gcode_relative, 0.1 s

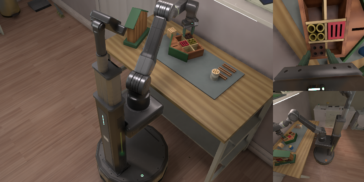R 693 159 95, 0 1 -100, -94 35 0, 55. Base. Camera -717 -841 1387, 44 49 -75, 74 -67 0

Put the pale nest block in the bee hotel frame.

G91 G1 X-3.2 Y16.9 Z4.1 A0.0 B0.0 C1.2 S55.4
